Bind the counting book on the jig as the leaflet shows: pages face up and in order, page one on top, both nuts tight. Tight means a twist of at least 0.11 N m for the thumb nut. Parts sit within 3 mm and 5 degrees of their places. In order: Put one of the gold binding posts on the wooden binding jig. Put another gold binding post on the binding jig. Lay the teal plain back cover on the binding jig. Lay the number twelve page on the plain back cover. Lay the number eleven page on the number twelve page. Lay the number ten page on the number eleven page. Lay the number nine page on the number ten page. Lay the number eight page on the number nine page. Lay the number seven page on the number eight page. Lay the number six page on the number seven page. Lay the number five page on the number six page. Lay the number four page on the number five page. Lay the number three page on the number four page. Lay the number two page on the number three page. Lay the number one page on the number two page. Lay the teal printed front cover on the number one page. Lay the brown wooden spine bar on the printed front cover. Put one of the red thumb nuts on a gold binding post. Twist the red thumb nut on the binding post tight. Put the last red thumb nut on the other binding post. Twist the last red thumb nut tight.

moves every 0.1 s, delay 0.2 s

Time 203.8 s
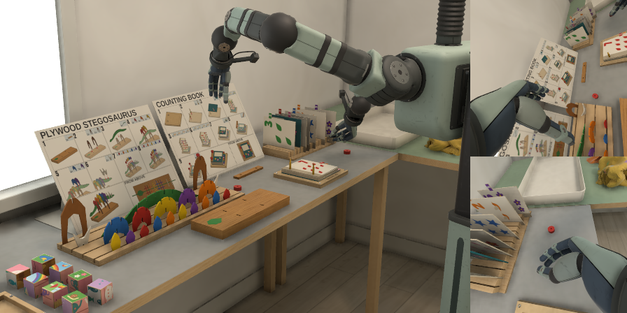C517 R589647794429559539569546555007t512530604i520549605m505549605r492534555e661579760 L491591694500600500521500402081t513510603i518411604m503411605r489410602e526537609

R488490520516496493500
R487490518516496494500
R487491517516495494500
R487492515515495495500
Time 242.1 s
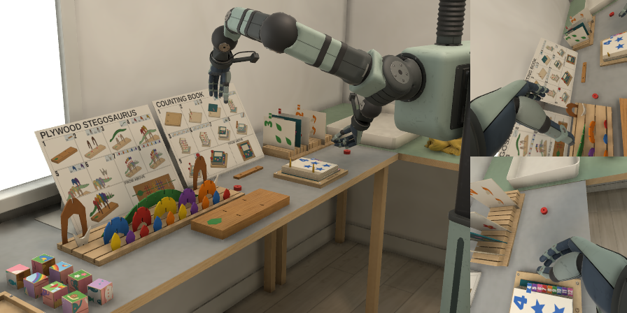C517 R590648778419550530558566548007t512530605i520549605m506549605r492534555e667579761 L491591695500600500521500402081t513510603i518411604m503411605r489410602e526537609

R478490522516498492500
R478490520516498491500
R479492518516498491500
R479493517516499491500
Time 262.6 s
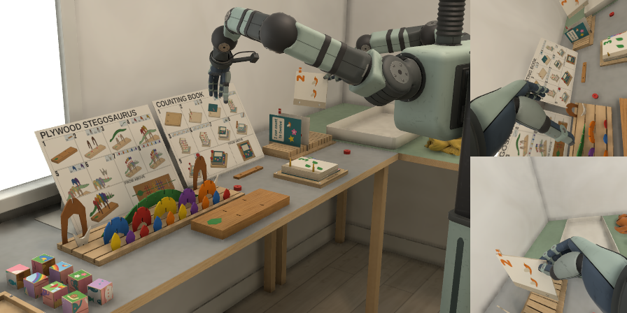C517 R588601832428548551564514576000t512535604i519545605m505545605r492536546e663555760 L491591694500600500521500402081t513510603i518411604m503411605r489410602e526537609

R499516457486499513500
R499517458486499513500
R499520458485499513500
R500521460485499513500
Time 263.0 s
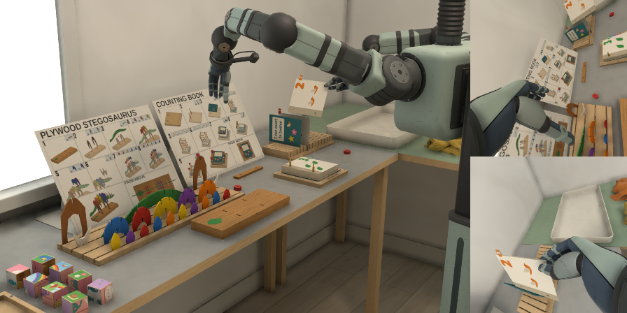C517 R586607813419542542558541570000t512535604i519545605m505545605r492536546e671558762 L491591695500600500521500402081t513510603i518411604m503411605r489410602e526537609

R501523460485498513500
R501524461486498513500
R502525463486498513500
R502526464485498512500
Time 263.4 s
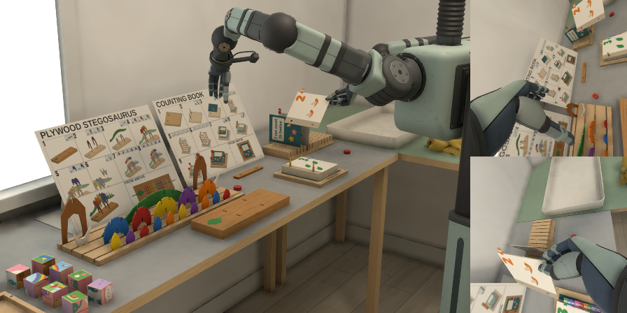C517 R585616795411533532546566559000t512535604i519545605m505545604r492536546e677564763 L491591694500600500521500402081t513510603i518411604m503411605r489410602e526537609

R503526464485498512500e518525498
R503527465486497513500
R503527466486497513500
R503527466485498513500
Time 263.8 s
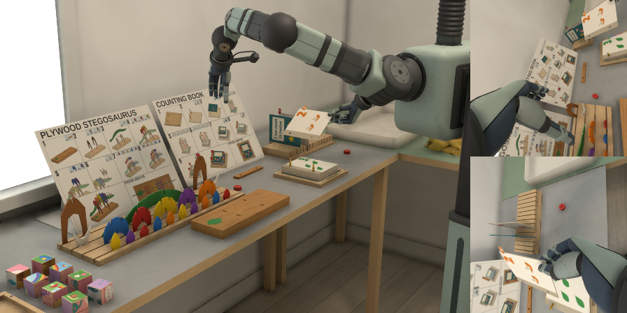C517 R585628779405522524530585544000t512535604i519545605m505545604r492536546e684573762 L491591694500600500521500402081t513510603i518411604m503411605r489410602e526537609

R503527467485498513500
R504526469486498512500
R503520476490498510500
R503514483493499508500
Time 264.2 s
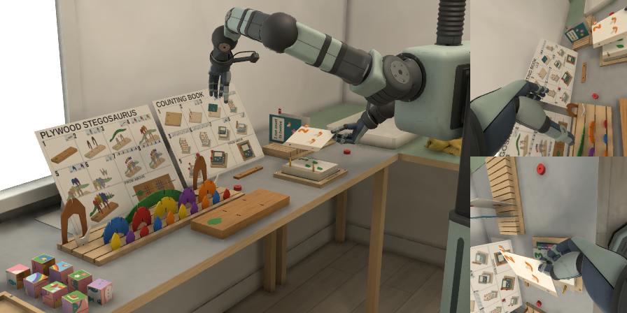C517 R585638765402509518513595527000t512535604i519545605m505545604r492536546e691584760 L491591695500600500521500402081t513510603i518411604m503411605r489410602e526537609

R502507491496499504500
hold
hold
R501499500500500501500
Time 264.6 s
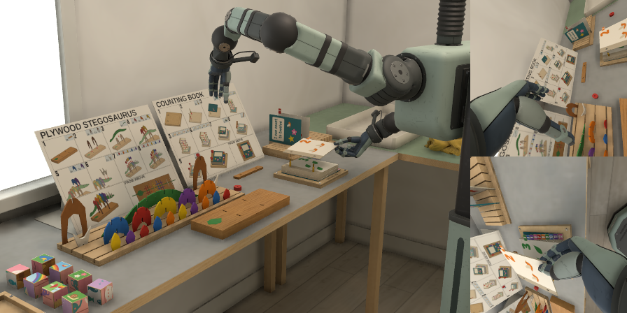C517 R586646756401498515500599513000t512535604i519545605m505545604r492536546e694591757 L491591695500600500521500402081t513510603i518411604m503411605r489410602e526537609

hold
R500502499500500501500
R499506498500500502500
R499509498500500504500
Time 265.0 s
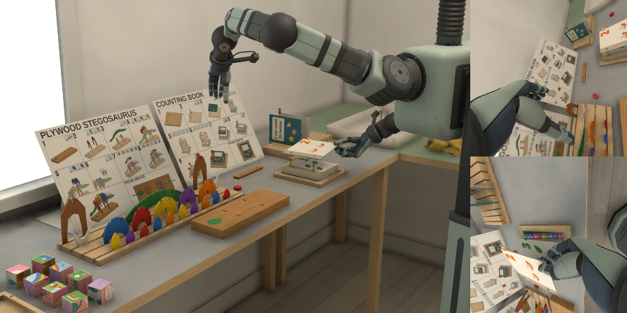C517 R586646756401497514499599513000t512535604i519545605m505545604r492536546e694591757 L491591695500600500521500402081t513510603i518411604m503411605r489410602e526537609

R499509498501499504500
R500508499501499503500
R501507500501500502500
R502507499
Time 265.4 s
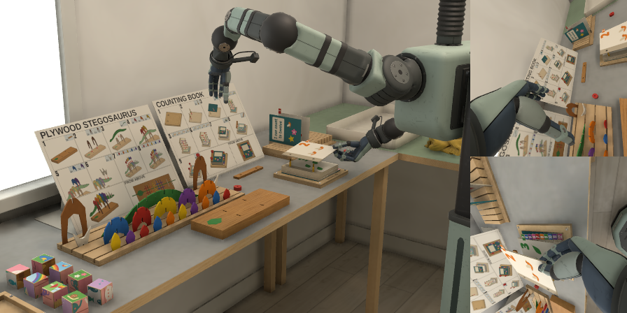C517 R585650755401493514495599513000t512535604i519545605m505545604r492536546e693594756 L491591695500600500521500402081t513510603i518411604m503411605r489410602e526537609

R501505499
R500504500
R501506500
R501507499
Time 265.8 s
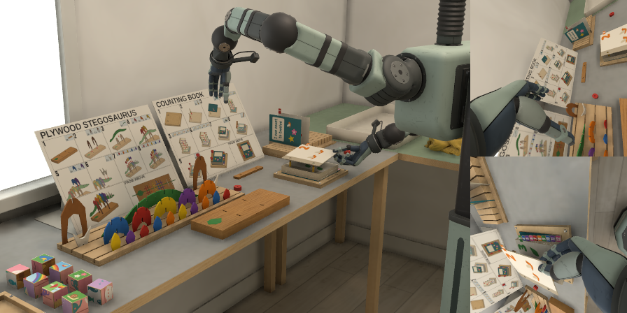C517 R586653755401491514493599514000t512535604i519545605m505545604r492536546e692596756 L491591695500600500521500402081t513510603i518411604m503411605r489410602e526537609

R501508499501500499500
R501506500
hold
hold
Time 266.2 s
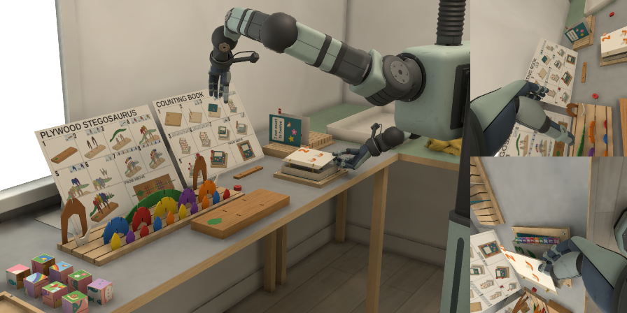C517 R585655755401492513494599514000t512535604i519545605m505545604r492536546e691598755 L491591695500600500521500402081t513510603i518411604m503411605r489410602e526537609

hold
hold
R500498499504500498500t500509497i499496499m500497499
R500497499508500495500t500501500i500500501m500501500
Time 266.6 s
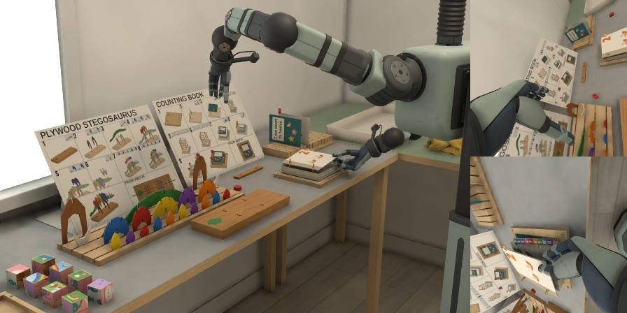C517 R586657755401492513494599515000t512534604i519545605m505544604r492536546e691598755 L491591694500600500521500402081t513510603i518411604m503411605r489410602e526537610

R500496498510500495500t500499500i500501500e497500501
R500496498509500494500e496500501
R499497497504501490500t500500499i500501499m500501500e492494504
R499497498499503486500t500499499m500502500
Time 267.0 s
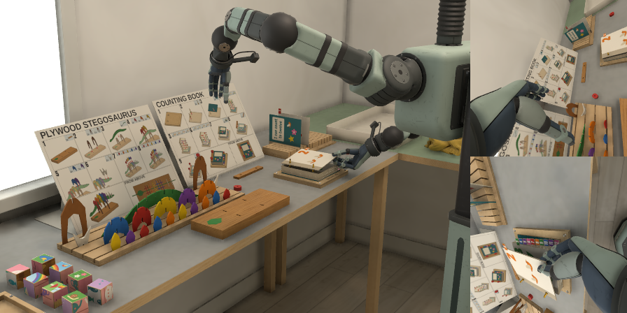C517 R585656755401496513499597523000t512533605i519546606m505545605r492536546e690598755 L491591695500600500521500402081t513510603i518411604m503411605r489410602e526538610

R500498499497505484500t500498500i500501500
R500499499497505483500i500501500
R500499499496504484500t500499500
R502500501496504485500
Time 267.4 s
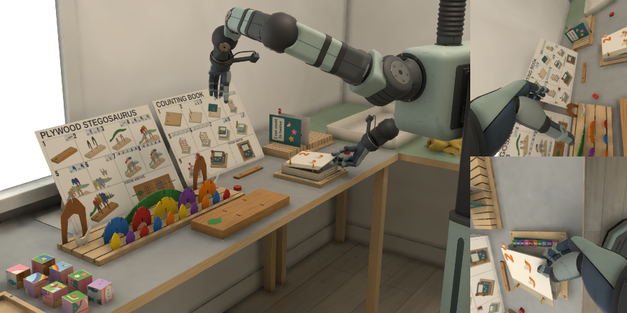C517 R585656755403516517520595525003t512531604i520548605m505547604r492536546e685593758 L491591695500600500521500402081t513510603i518411604m503411605r489410602e526537609

R507503503494504491500
R513506504493502497500
R519507506494501501500
R522504508496500502500
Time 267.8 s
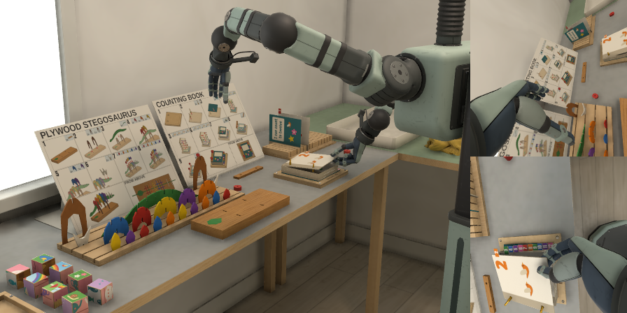C517 R586657755409535521539591516005t512530604i520549605m505547604r492536546e676589760 L491591694500600500521500402081t513510603i518411604m503411605r489410602e526537609

R521496510500499501500i500499500
R516488512504499498500m500501500r500499503
R507485517510498494500t500499500r500498505e500491503
R500485524515498492500i500501500m500502501r500498506
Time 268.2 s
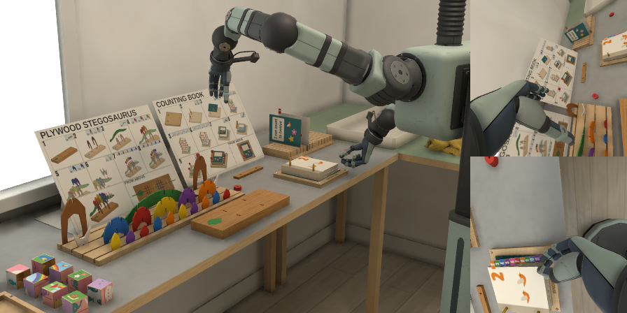C517 R594658759408535520538592512005t512530604i520548605m505547604r492536546e686588760 L491591695500600500521500402081t513510603i518411604m503411605r489410602e526538609

R495486527516497491500r500499505
R494487528516497490500r500500504
R493487530517498490500
R492487531517497491500
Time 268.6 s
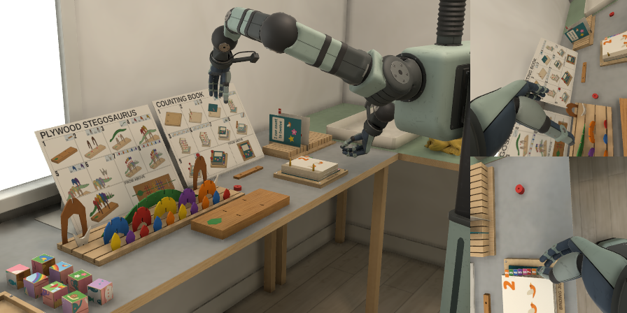C517 R595652768412541523547583529007t512530604i520549605m505549605r492533553e683583761 L491591695500600500521500402081t513510603i518411604m503411605r489410602e526537609

R491488531516497491500
R491488532516498490500
R490489531516498490500
R490490531516497490500
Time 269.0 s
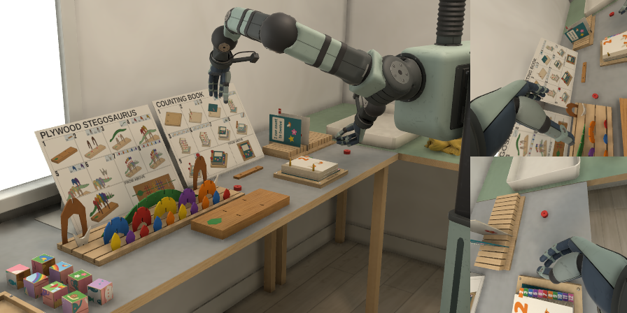C517 R592647781417547530555568548007t512529604i520549605m505549605r492534555e673579762 L491591694500600500521500402081t513510603i518411604m503411605r489410602e526537609

R489490532516497491500
R490491531516498491500e479499495
R490493530517498490500
R490495529516498490500
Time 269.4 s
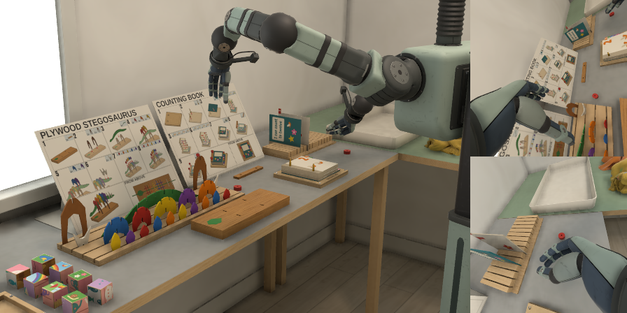C517 R587642797424551539562542566007t512529604i520549605m505549605r492534555e664575761 L491591694500600500521500402081t513510603i518411604m503411605r489410602e526537609

R490495527516499491500
R492496524515499491500
R494498519513499493500
R496498513509499495500
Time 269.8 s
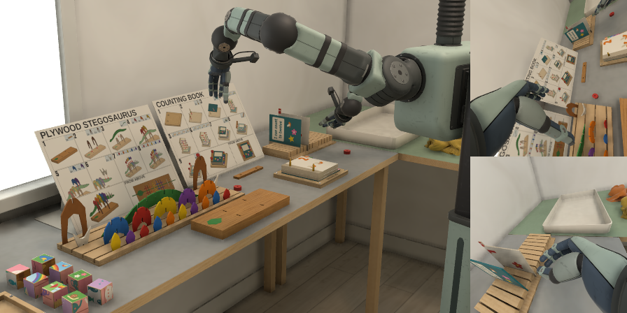C517 R582639811430552550565515575007t512529604i520549605m505549605r492534555e653575759 L491591694500600500521500402081t513510603i518411604m503411605r489410602e526538609

R499499506505500497500
hold
hold
hold
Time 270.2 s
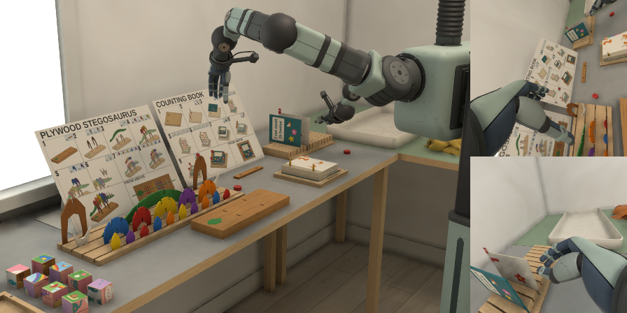C517 R580638817434550556564498576007t512529604i520549605m505549605r492534555e647576756 L491591694500600500521500402081t513510603i518411604m503411605r489410602e526538609

hold
hold
R502501499
hold
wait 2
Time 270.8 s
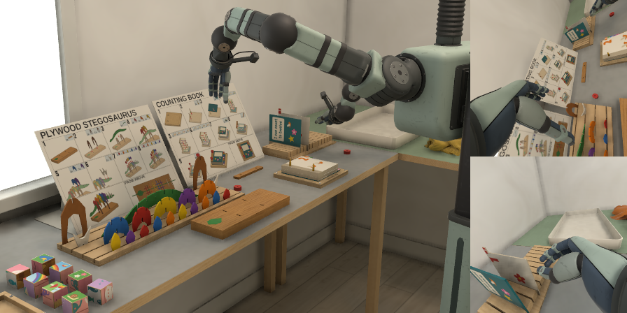C517 R580639817434550557565498576007t512529604i520549605m505549605r492534555e647576756 L491591694500600500521500402081t513510603i518411604m503411605r489410602e526538609

R497500504
R493501508
R493502508
R493501507499499501500
R492500508
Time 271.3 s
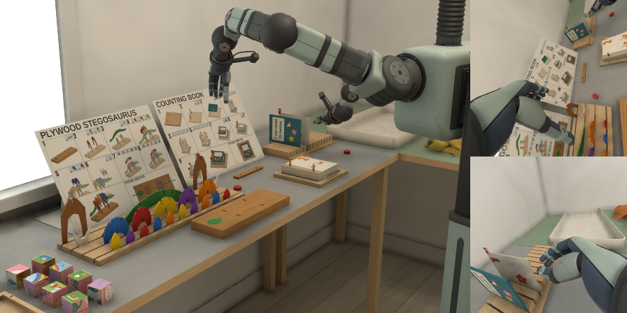C517 R578639819434550557565498576007t512529604i520549605m505549605r492534555e645577755 L491591694500600500521500402081t513510603i518411604m503411605r489410602e526538609

R491499508500500500500
R493500506
R494500504
R496499504
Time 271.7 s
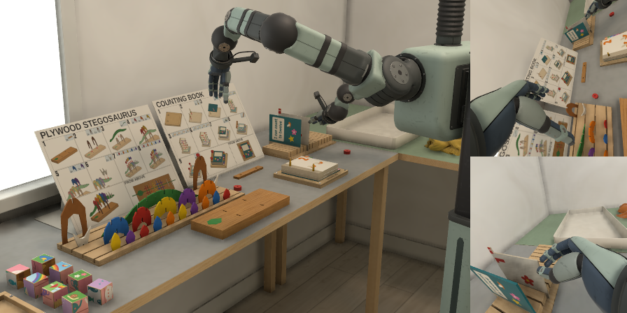C517 R574640823434550556564499577007t512529604i520549605m505549605r492534555e641579753 L491591694500600500521500402081t513510603i518411604m503411605r489410602e526538609

R497499504
hold
R501499500
hold
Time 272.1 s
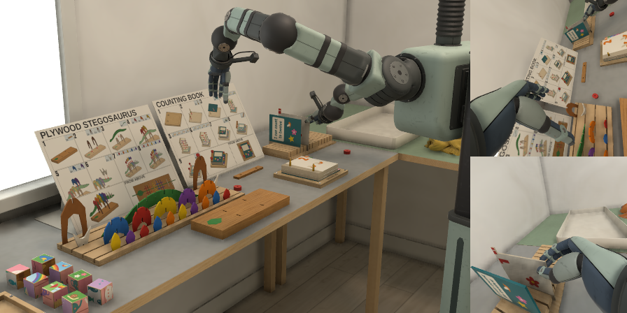C517 R571640825434550556564499577007t512529604i520549605m505549605r492534555e638581750 L491591694500600500521500402081t513510603i518411604m503411605r489410602e526538609

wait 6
Rt500503500i500497500m500497500
Rt500504500i500496500m500495500
Rt500504500i500495500
Rt500504500i500495500m500495500
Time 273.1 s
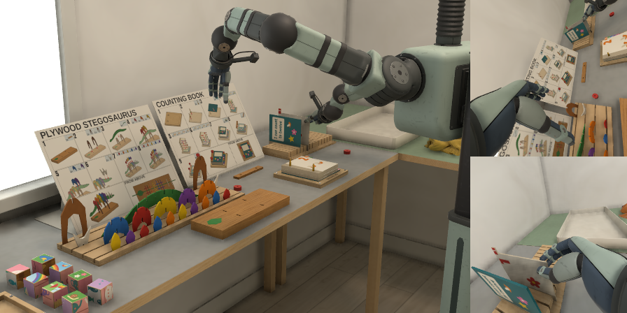C517 R571640825434550556564499577006t512530604i520548605m505548605r492534555e638581750 L491591694500600500521500402081t513510603i518411604m503411605r489410602e526538609

R502498499t501503499i500499499m500499499
R501499498t501509496i499497498m500496497r500500498
R500499498t502516494i498494497m500494496
Rt502515494i498493497r500500497
